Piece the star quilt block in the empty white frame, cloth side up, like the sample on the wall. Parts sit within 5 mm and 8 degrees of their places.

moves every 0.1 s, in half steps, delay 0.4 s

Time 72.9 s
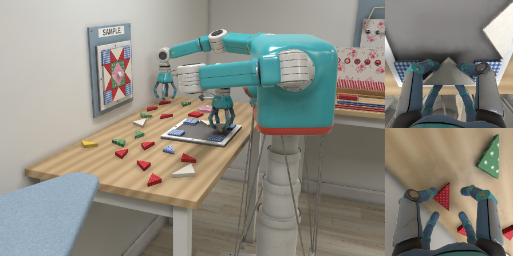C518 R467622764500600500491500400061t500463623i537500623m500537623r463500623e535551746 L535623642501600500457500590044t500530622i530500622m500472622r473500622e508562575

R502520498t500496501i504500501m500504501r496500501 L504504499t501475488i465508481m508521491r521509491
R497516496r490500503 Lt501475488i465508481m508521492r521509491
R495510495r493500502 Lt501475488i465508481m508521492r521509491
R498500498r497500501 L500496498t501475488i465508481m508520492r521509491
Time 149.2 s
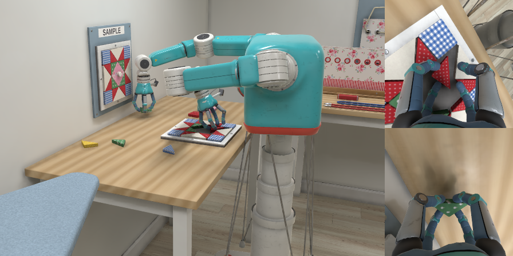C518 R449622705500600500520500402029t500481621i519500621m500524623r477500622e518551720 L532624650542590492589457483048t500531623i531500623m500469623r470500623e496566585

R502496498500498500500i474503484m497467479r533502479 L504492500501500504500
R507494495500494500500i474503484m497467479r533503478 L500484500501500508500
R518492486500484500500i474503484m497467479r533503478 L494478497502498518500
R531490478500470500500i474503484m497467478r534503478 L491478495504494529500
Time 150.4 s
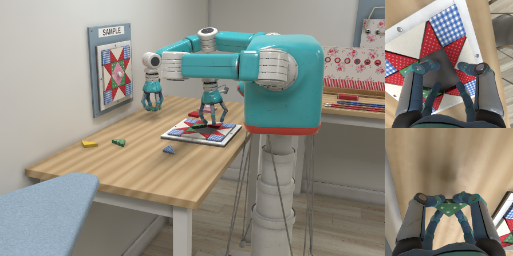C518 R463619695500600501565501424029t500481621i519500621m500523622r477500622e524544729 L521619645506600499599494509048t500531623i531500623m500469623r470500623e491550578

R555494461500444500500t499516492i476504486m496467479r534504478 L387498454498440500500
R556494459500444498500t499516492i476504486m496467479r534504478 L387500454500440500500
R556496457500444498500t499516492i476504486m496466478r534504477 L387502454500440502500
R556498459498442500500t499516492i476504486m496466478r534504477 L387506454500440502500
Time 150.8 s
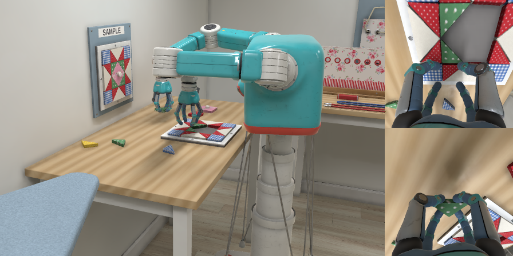C518 R475617685499600500591501459029t500481621i519500621m500523622r477500622e526541732 L496617634500600500585500553048t500531623i531500623m500469623r470500623e487548563

R558500459498442500500t499515492i476504486m496466478r534504477 L387508456500440500500
R558500459500444500500t499515492i476504486m496467478r534504477 L389510456500442500500
R556500459500444500500t499515492i476505486m496466478r534504477 L399514457500446502500
R556502459498444498500t499515492i477505487m496466478r534504477e488496482 L410514463500452502500
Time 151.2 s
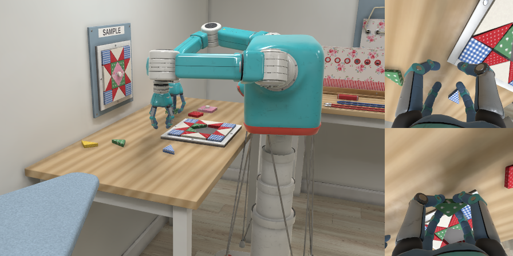C518 R488617675500600500600500507029t500481621i519500621m500523622r477500622e526541732 L467618623500600499546500589048t500531623i531500623m500469623r470500623e486550555

R556504459498444498500t499515492i477505487m495466478r534504477 L435508474500466502500
R556506459500444500500t499515492i477505487m495466478r534504477 L466504486500482502500
R556506459500444500500t499515492i477505487m495466478r534504477 L487500494500492502500
R555506461498444500500t499515492i477505487m495466478r534504476
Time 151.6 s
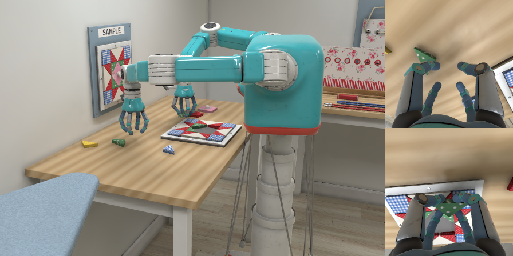C518 R500618666500600500587500549029t500481621i519500621m500523622r477500622e524540730 L444622614501600500506500600048t500531623i531500623m500469623r470500623e486553557

R551508462498448500500t499515492i477505487m495466478r534504476
R544508467500454500500t499515492i477505487m495466478r534504477
R533504476500468500500t499515492i478505487m495466478r533505478
R520500486500482500500t499515492i478505487m495466478r533505478
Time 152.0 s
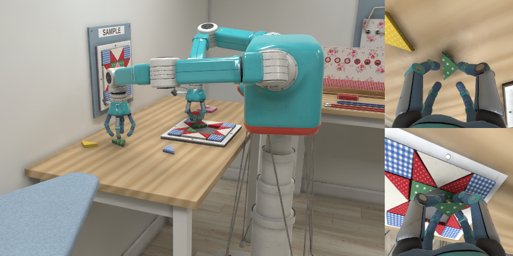C518 R511620657500600500563500578029t500481621i519500621m500523622r477500622e521542724 L439623612500600499497501600048t500531623i531500623m500469623r470500623e486555560

R509500495500492500500t499515493i478505488m495466478r533505478
Rt499515492i478506488m495466478r534505477
Rt499514492i478506488m495466478r534505477
Rt499515493i478506488m495466478r534505478
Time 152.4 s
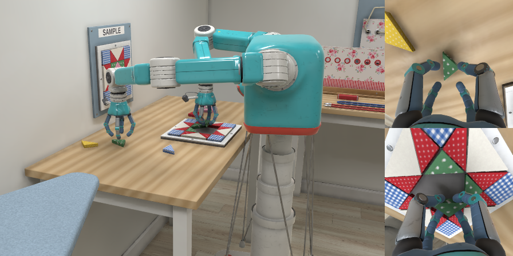C518 R519621651500600500537500593029t500481621i519500621m500523622r477500622e518543719 L439623612500600499497501600048t500531623i531500623m500469623r470500623e486555560

Rt499514493i478506488m495466478r533505478 Lt500501500i501500500m500499500r499500500
R500502500t499514493i478506488m494466478r533505478 L500506500t500503500i503500500m500497500r496500500
R500512498500498502500t499514492i478506488m494466477r534505477 L498520500502498500500
R500520498t499514493i479506489m494466478r534505477 L498530500
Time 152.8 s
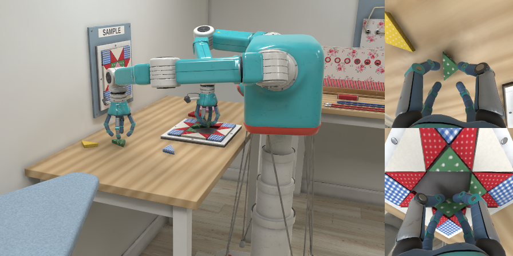C518 R520622651500600500535500594029t500481621i519500621m500523622r477500622e518543719 L439622612500600499498501600048t500531623i531500623m500469623r470500623e486555559

R502520498t499514492i479506488m494466477r534505477 L500530500500500500500r499500500
R502516500t499514493i479506489m494466478r534505478 L502524500
R502510500t499514493i479506489m494466478r534505478e498502498 L502514500
Rt499514493i479506489m494466478r534505477
Rt499514493i479507489m494466478r534505477 L502500498
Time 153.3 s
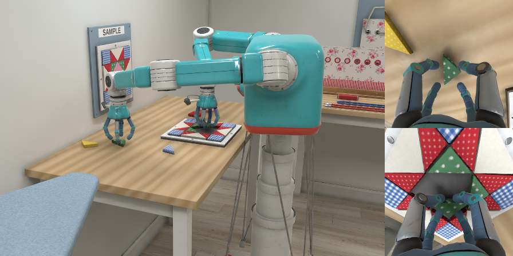C518 R519625650500600500534500594029t500481621i519500622m500523622r477500622e517546718 L438628612500600500497500600053t500533623i533500623m500467623r466500623e487558561

Rt499514493i479507489m494466478r534505477
Rt499514493i479507489m494466477r534506477
Rt499513493i480505489m495467478r533504477 Lt500499500m500501500
Rt499506497i490503496m498483492r517502492 Lt500491500i491500500m500509500r509500500
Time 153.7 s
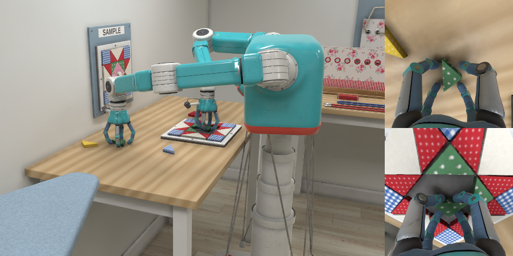C518 R519627650500600500534500594029t500481621i519500622m500523622r477500622e517547718 L438631612500600500497500600053t500533623i533500623m500467623r466500623e487559562

R500496500500500498500t500499500i500500501m500500501r500500501 L502496500t500488500i488500500m500512500r511500500
R500496500502500496500t500499500i501500500m500501500r499500500 Lt500488500i488500500m500512500r512500500
R500494500505500493500t500497500i503500500m500502500r498500500 Lt500497499i496500499m500504499r504500499
R502492498506500487500t500496500i504500499m500503499r497500499 Lt500490495i485500493m500515493r515500493
R500492498508502481500t500493501i508500500m500505500r495500500 Lt500481490i473500485m500527485r527500485
R500492500513502475500t500493501i508500501r495500500 Lt500476487i469500481m500531481r532500481
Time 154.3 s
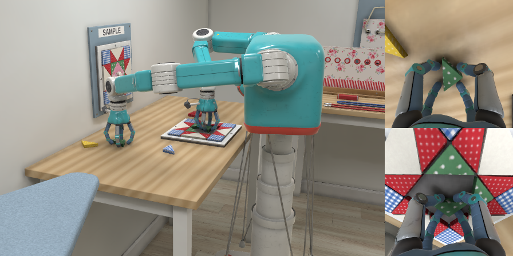C518 R519627651501600500534499594033t500479621i521500622m500526623r475500623e517547717 L438630612500600500497500600034t500523623i524500623m500475623r475500623e487559562

R502490500516500470500t500495501m500503500 Li473500484m500527484r532500481
R510492503511500475500t500497501m500501500 Lt500476486
R517494508
R525496511 L502488500i475501485m499525485
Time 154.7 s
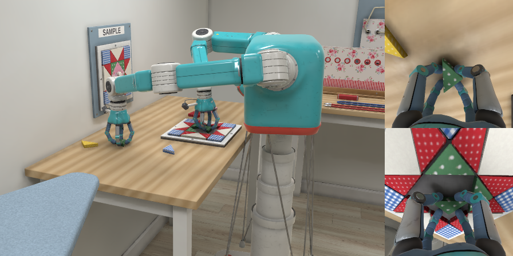C518 R519626650513599506534490594041t500474622i526500622m500529623r472500622e515546714 L438630612500600500497500600029t500523623i520500621m500480621r476500622e487559562

R527498511 L502478500t500477487i475501485m499525485r533501480
R525498511 L502470498
R521498509 L502464498i475501485m499525485r533501480
R515498506 L502468500i475502485m499525485r533502480
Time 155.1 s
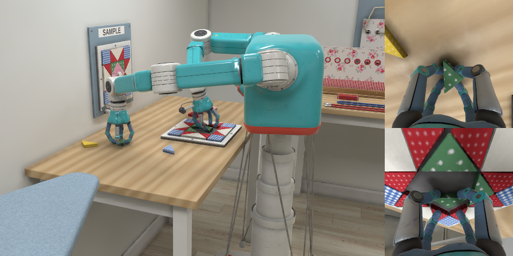C518 R523625652526596512532480593047t500470623i530500623m500531623r469500623e515547713 L438630612500600500497500600028t500522622i519500621m500481621r476500622e487559561

R510498503 L502478500i475502485m498525485r533502480
R504492502 L506486503500504500500i475502485m498525485r533502480
R500484500500500504500 L512492503500508500500i475502485m498525485r533502480
R498476502495498511500 L531490512500520500500i475503485m498525485r533502480
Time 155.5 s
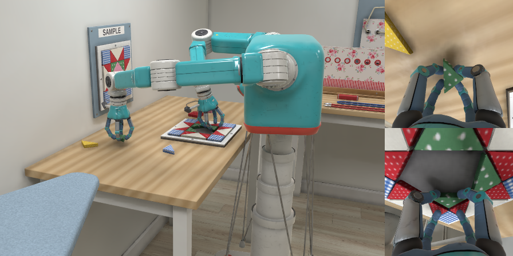C518 R527625654526596512532480593047t500470623i530500623m500531623r469500623e516547715 L438624612500600500497500600028t500523622i519500621m500481621r476500622e487555560

R497474510490496519500 L560486524500540500500i475503485m498525485r533503480
R491476537487492523500 L584482535500558500500i475503485m497525486r533503480
R485476569487484523500 L600482539500568500500i475503486m497524486r533503480
R482480598488476519500e577466608 L607486544500572500500i475503485m497524485r533503479
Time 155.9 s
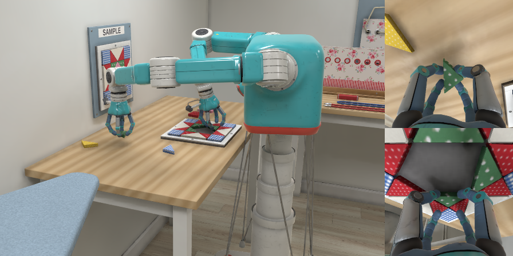C518 R527623654522597510532483593047t500470623i530500623m500531623r469500623e517545717 L441622613500600500505500600028t500523622i519500621m500481621r476500622e486554558

R481484619490470517500e601466613 L609488544500574500500i475503485m497524485r533503479
R484486627493468511500 L609492544500576500500i475504485m497524485r533503479
R488488628497466506500 L609494544500576500500i475504485m497524485r533503479
R494494628500466502500 L609498544500574498500i476504486m497524486r533504480
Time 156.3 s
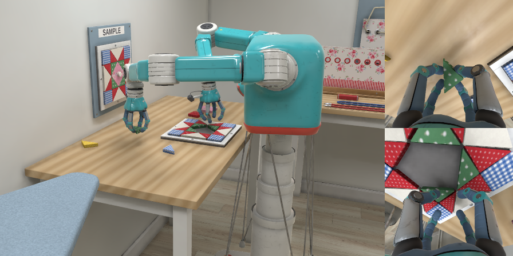C518 R523618669505600502523497597047t500470623i530500623m500531623r469500623e528538734 L462619621500600500552500586028t500522622i519500621m500481621r476500622e486550555

R498498629500466500500 L609502546500574498500i476504485m497524486r533504479
R502502629500466500500 L609506546500574500500t499476486i476504485m497524486r533504479
R508506630500466500500 L609510544500574500500i476504486m496523486r533504479
R511510620500468500500e579490516 L600512539500570500500i476504486m496523486r533504479
